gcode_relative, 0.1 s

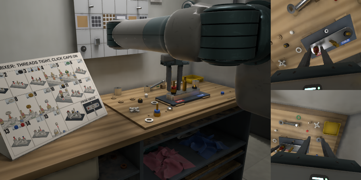R 758 -327 208, 0 0 -100, 5 -100 0, 49. L 585 -83 80, 0 0 -100, -27 -96 0, 41. Base. Camera -225 639 398, 81 -50 -29, -53 -85 0

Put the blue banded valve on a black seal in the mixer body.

T2 G91 G1 X-11.6 Y8.9 Z8.6 A0.2 B0.3 C4.1 S40.7
